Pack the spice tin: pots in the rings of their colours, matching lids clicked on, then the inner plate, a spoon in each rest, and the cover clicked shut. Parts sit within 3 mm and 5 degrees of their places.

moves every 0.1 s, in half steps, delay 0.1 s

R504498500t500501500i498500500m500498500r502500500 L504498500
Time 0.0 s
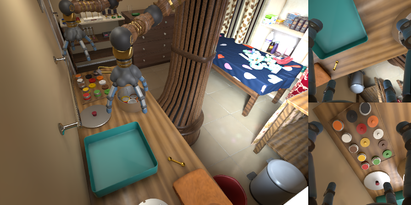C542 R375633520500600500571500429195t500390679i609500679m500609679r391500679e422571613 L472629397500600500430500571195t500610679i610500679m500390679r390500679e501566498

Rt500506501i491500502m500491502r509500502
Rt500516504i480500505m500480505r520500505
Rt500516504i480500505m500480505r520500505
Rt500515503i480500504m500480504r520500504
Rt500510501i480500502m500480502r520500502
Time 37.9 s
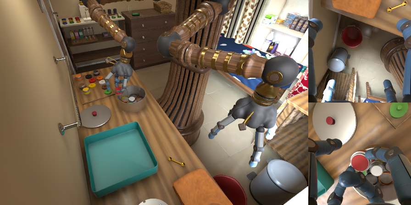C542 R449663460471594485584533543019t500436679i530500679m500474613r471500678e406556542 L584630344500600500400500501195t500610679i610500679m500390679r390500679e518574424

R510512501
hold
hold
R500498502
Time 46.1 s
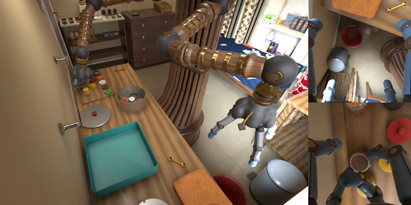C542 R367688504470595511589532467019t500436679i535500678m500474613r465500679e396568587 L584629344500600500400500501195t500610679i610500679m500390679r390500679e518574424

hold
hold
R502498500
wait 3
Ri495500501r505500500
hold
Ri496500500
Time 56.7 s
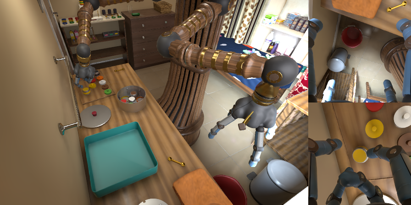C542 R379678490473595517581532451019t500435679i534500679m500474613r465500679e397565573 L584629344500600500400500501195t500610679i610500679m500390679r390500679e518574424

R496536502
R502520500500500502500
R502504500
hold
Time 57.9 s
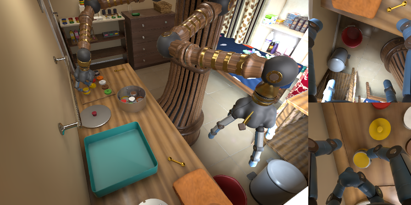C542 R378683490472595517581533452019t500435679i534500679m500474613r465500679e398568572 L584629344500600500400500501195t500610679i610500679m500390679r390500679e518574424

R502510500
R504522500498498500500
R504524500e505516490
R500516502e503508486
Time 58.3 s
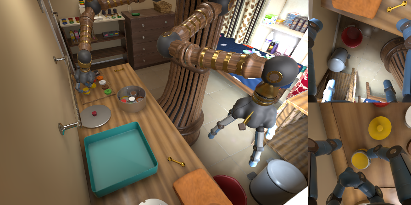C542 R378687490472595516582532453019t500435679i534500679m500474613r465500679e398571572 L584629344500600500400500501195t500610679i610500679m500390679r390500679e518574424

R500508502e503506488
Re503508492
hold
hold
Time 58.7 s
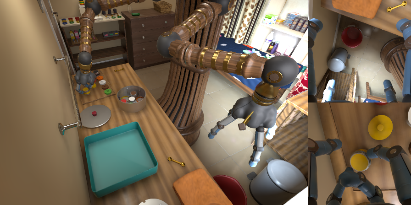C542 R378688490472595516582532453019t500435679i534500679m500474613r465500679e398571571 L584629344500600500400500501195t500610679i610500679m500390679r390500679e518574424

Ri495500500r505500500
hold
hold
Ri495499499r504500500
Ri494499498r506500499
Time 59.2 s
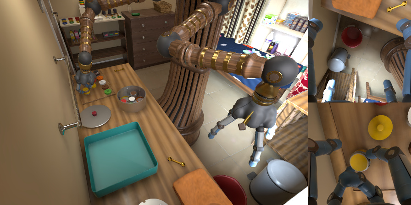C542 R378688490472595516582532453019t500436679i531500679m500474613r469500680e398571571 L584629344500600500400500501195t500610679i610500679m500390679r390500679e518574424

Ri492499497r507500498
Ri492499497r508500497
Ri491499496r509500496
Ri491500496r509501495
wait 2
R502486502
R502468502
R500452502
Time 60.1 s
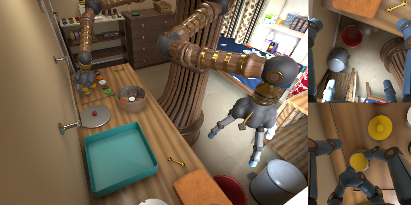C542 R378687490472595516582532453019t500436679i529499679m500474613r471501678e398570571 L584629344500600500400500501195t500610679i610500679m500390679r390500679e518574424

R502444502
R502450500
R502464500
R500482502e501490492
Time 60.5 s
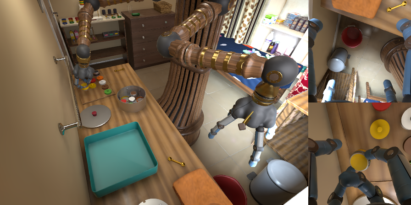C542 R378675490472595516582532453019t500436679i529499679m500474613r471501678e397564574 L584629344500600500400500501195t500610679i610500679m500390679r390500679e518574424

R500492502
hold
hold
R512488499
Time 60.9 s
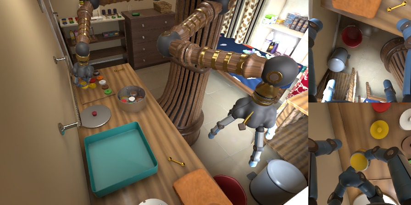C542 R378674490472595516582532453019t500436679i529499679m500474613r471501678e397562574 L584629344500600500400500501195t500610679i610500679m500390679r390500679e518574424

R527478495
R549476491500502500500
R572478487
R586480483502502500500e506496464
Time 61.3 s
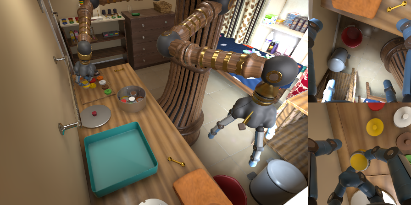C542 R384671489472595516582532452019t500436679i529499679m500474613r471501678e397561573 L584629344500600500400500501195t500610679i610500679m500390679r390500679e518574424

R594480482e506492458
R599482480500502500500e509498457
R597482480
R597484480502504498500
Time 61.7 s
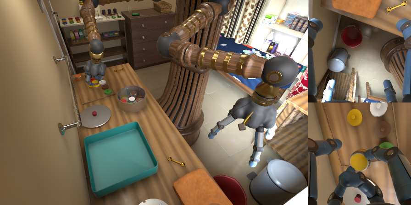C542 R407666484472595516581533451019t500436679i529499679m500474613r471501678e398560564 L584629344500600500400500501195t500610679i610500679m500390679r390500679e518574424

R596486482
R596486482500502498500e518508446
R596488482500502500500e520504442
R598488482500502500500
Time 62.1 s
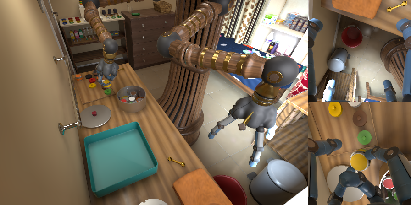C542 R428663479472595517580532449019t500436679i529499679m500474613r471501678e402561553 L584629344500600500400500501195t500610679i610500679m500390679r390500679e518574424

R596492482500502498500
R584498485500502498500
R568506489
R545514493
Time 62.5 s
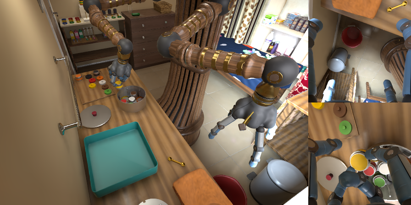C542 R446662476473595518579533448019t500436679i529499679m500474613r471501678e406564544 L584629344500600500400500501195t500610679i610500679m500390679r390500679e518574424

R522518498
R508510501500502500500e505502490
Re503498494
hold
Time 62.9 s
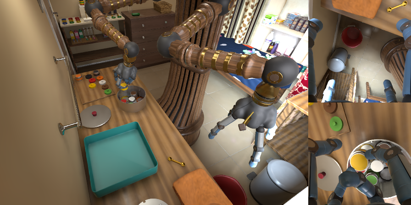C542 R452665474473595518578533447019t500436679i529499679m500474613r471501678e409567539 L584629344500600500400500501195t500610679i610500679m500390679r390500679e518574424

hold
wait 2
R500500504
hold
R500498504
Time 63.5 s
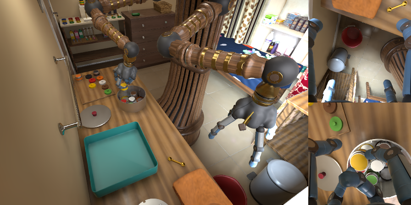C542 R452665474473595518579533447019t500436679i529499679m500474613r471501678e409567539 L584629344500600500400500501195t500610679i610500679m500390679r390500679e518574424

hold
hold
hold
R500514502
R500532502
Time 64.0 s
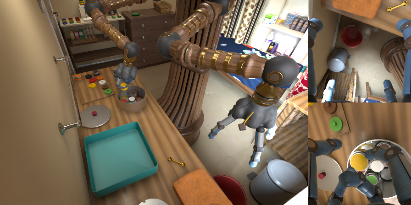C542 R452666474473595518579533447019t500436679i529499679m500474613r471501678e409568539 L584629344500600500400500501195t500610679i610500679m500390679r390500679e518574424

R502548502
R502556502
R502560502498498500500e511530493
R500558504
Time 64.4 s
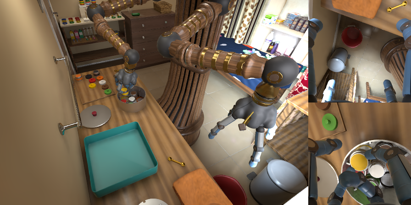C542 R452679474473595518579532448019t500436679i529499679m500474613r471501678e411574538 L584629344500600500400500501195t500610679i610500679m500390679r390500679e518574424

R500544504
R502532504
R500522502
R500516502
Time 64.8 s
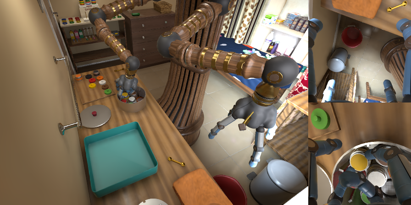C542 R452687474473595518579532448019t500436679i529499679m500474613r471501678e412578538 L584629344500600500400500501195t500610679i610500679m500390679r390500679e518574424

R502508502
hold
hold
Ri507500500r493500500
Ri509500499r491500499
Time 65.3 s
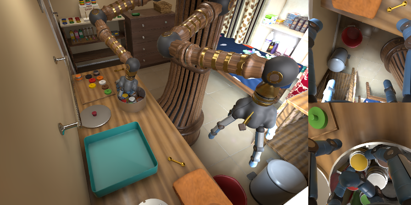C542 R452688474473595518579532448019t500436679i529499679m500474613r471501678e413580538 L584629344500600500400500501195t500610679i610500679m500390679r390500679e518574424

hold
R500500502r491500500
Ri499500501r494501501
Ri496500501r497502502
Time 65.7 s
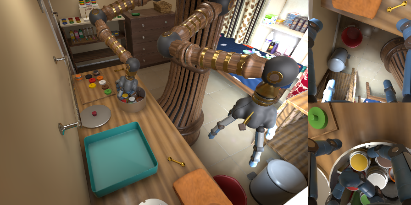C542 R452688474473595518579532448019t500436679i537499678m500474613r462500677e413580538 L584629344500600500400500501195t500610679i610500679m500390679r390500679e518574424

Ri492500501r502503502
Ri495500501r508504501
Ri499500500r508505501
Ri502500499r509505500
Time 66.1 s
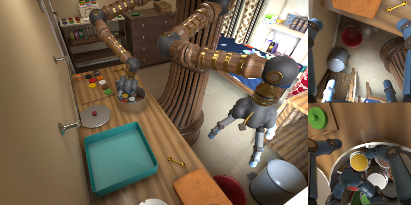C542 R452688474473595517579532448019t500435679i532499679m500474613r466501678e413580538 L584629344500600500400500501195t500610679i610500679m500390679r390500679e518574424

Ri505500499
Ri503500500r501502500
Ri501500500r495500499
R500496504r492498499
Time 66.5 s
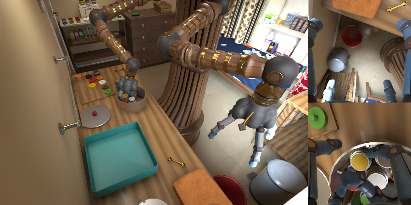C542 R452688474473595517579532448019t500436679i535499678m500474613r471503679e413580538 L584629344500600500400500501195t500610679i610500679m500390679r390500679e518574424

R500480504i499500500r492497499
R500460502r492497499
R495438506r499499500e490464501
R487426509502500500500i500501500r502500501e483454508
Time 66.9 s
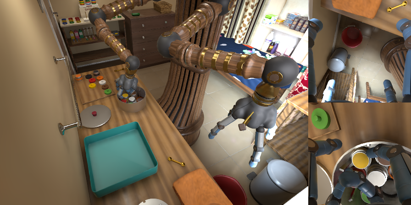C542 R452683474473595517579532448019t500436679i534499678m500474613r462500677e411575539 L584629344500600500400500501195t500610679i610500679m500390679r390500679e518574424

R472432515e480458520
R457448526502498500500e477462532
R434464539502496502500
R418478550502494502500
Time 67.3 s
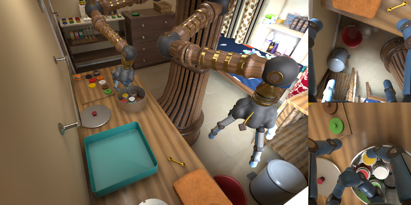C542 R445669478472594517580533449019t500436679i534500679m500474613r465500678e405566547 L584629344500600500400500501195t500610679i610500679m500390679r390500679e518574424

R410488557502494500500
R407494559502494500500e472472575
R408498557502494502500e476470572
R408498557502494502500e480476572
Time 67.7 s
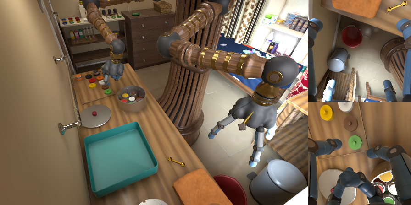C542 R424667490471594517582534453019t500436679i534500679m500474613r465500678e398560564 L584629344500600500400500501195t500610679i610500679m500390679r390500679e518574424

R408500557500494502500e484480573
R407502559500494502500e489480569
R407502559500494504500
R410502557500494502500
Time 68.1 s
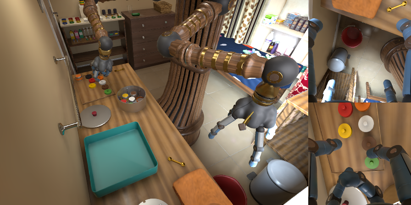C542 R404667502469594516583535458019t500436679i534500679m500474613r465500678e395554582 L584629344500600500400500501195t500610679i610500679m500390679r390500679e519573424

R410502557502494502500
R408502557502496502500e498486556
R410504557500496502500e499482552
R410504557500494504500
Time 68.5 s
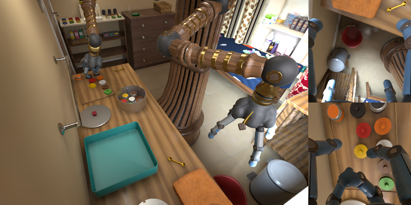C542 R383669515467593516585536461019t500436679i534500679m500474613r465500678e395551596 L584629344500600500400500501195t500610679i610500679m500390679r390500679e518574424

R410504557500494504500
R410506557500494502500
R412514553500494502500e503504532
R418524550500494502500e502508520
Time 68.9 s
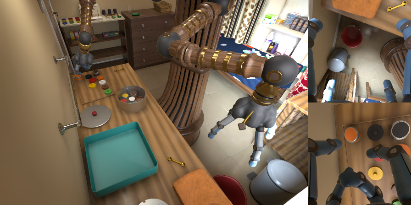C542 R363671527466593515586537465019t500435679i534500679m500474613r465500678e396550606 L584629345500600500400500501195t500610679i610500679m500390679r390500679e518574424

R438534538500496504500e503522512
R461542526500498504500
R483542512
R498538504
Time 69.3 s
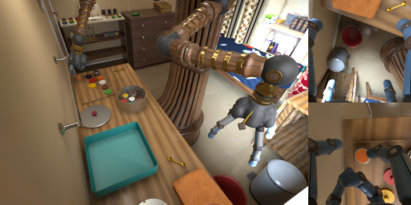C542 R350679535464592514587538468019t500436679i534500679m500474613r465500678e396555609 L583629345500600500400500501195t500610679i610500679m500390679r390500679e518574424

R504520498
hold
hold
hold
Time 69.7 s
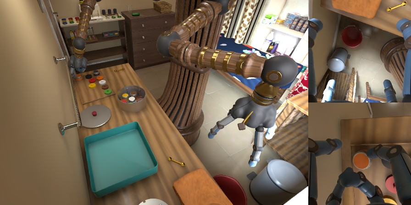C542 R350683535464592514586539468019t500436679i534500679m500474613r465500678e396557608 L583629345500600500400500501195t500610679i610500679m500390679r390500679e518574424

hold
hold
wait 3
R504508498500498500500
R504520496
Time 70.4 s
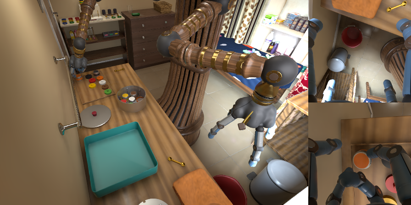C542 R350683535463592514586539468019t500435679i534500679m500474613r465500678e396558608 L583629345500600500400500501195t500610679i610500679m500390679r390500679e518574424

R502522498
R502516500
hold
R502500502
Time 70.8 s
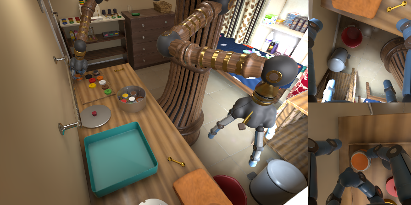C542 R350687534464592514587539469019t500436679i534500679m500474613r465500678e397561607 L583629344500600500400500501195t500610679i610500679m500390679r390500679e518574424

hold
R502498500
Ri495500500r505500500
hold
hold
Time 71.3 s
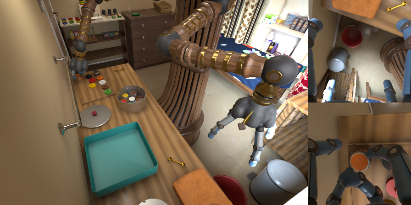C542 R350688534464592513587539469019t500436679i533500679m500474613r467500679e397561607 L583629345500600500400500501195t500610679i610500679m500390679r390500679e518574424

Rr502500500
Ri497500500r503500500
Ri495500500r504501500
Rr506501500
Ri494500499r506501499
Ri494500497r507501498
Ri494500496r507501497
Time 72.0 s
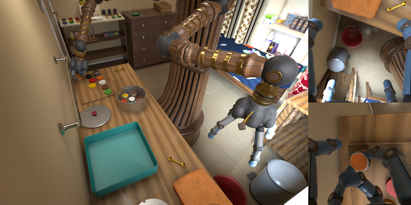C542 R350687534463592513587539468019t500436679i530500679m500474613r471500680e397561607 L584629344500600500400500501195t500610679i610500679m500390679r390500679e518574424

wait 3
R502484502
R502468502
R502452500e496468496
R504444500
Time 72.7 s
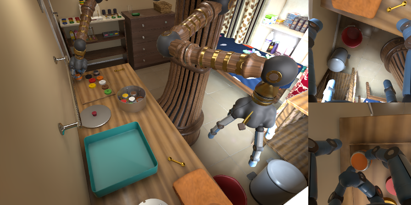C542 R350683534463592513587539468019t500436679i528500678m500474613r472501679e396556608 L583629345500600500400500501195t500610679i610500679m500390679r390500679e518574424

R502450500i503500502r496499501
R502464500
R502482500
hold
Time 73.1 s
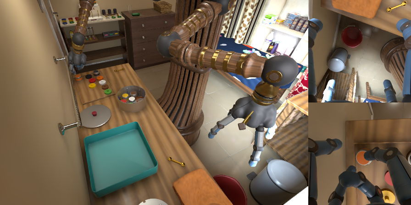C542 R350674534463592513587539469019t500436679i528500679m500474613r472500679e396551610 L584629345500600500400500501195t500610679i610500679m500390679r390500679e518574424

Ri501500500
hold
Ri505500500r494500500
Ri505500500
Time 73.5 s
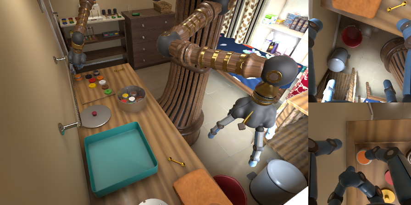C542 R350674534464592513587539469019t500436679i530500679m500474613r470500679e396551610 L583629345500600500400500501195t500610679i610500679m500390679r390500679e518574424

hold
hold
hold
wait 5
R502510500
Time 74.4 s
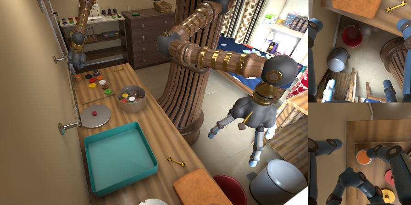C542 R350674534464592513587539469019t500436679i534500679m500474613r465500679e396551610 L583629345500600500400500501195t500610679i610500679m500390679r390500679e518574424

R500522500
R500532498
R500536498
R500538500
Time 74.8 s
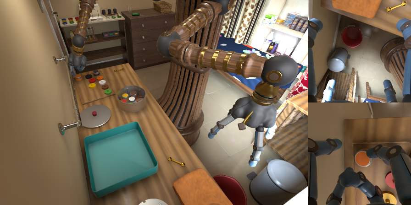C542 R350681534464592514587539468019t500436679i534500679m500474613r465500679e396556608 L583629345500600500400500501195t500610679i610500679m500390679r390500679e518574424

R504536500e500528484
R502526500e498518480
R502514498e499514486
R502506500
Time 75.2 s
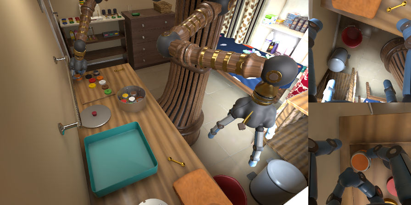C542 R349687533464592514587539469019t500436679i534500679m500474613r465500679e396560606 L583629345500600500400500501195t500610679i610500679m500390679r390500679e518574424

hold
hold
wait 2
Ri495500500r505500500
hold
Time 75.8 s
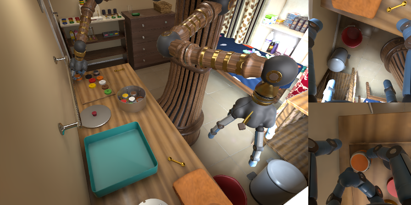C542 R350688533464592513587539469019t500436679i534500679m500474613r466500679e396561606 L583629345500600500400500501195t500610679i610500679m500390679r390500679e518574424

Ri496500500
Ri497500499r503500499
Ri496500499r505499499
Ri494500498r506499498
Ri493500498r507499498
Ri493500497r508500497
Ri492500497
Ri492500496r508501496
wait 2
R502484502
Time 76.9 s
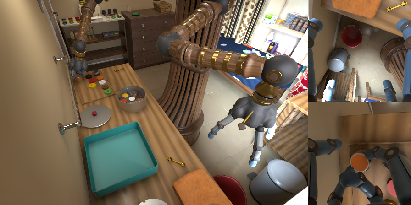C542 R350688533463592513587539468019t500436679i530500679m500474613r470500679e396561606 L583629345500600500400500501195t500610679i610500679m500390679r390500679e518574424

R504468502
R502450500
R502442498
R502448500
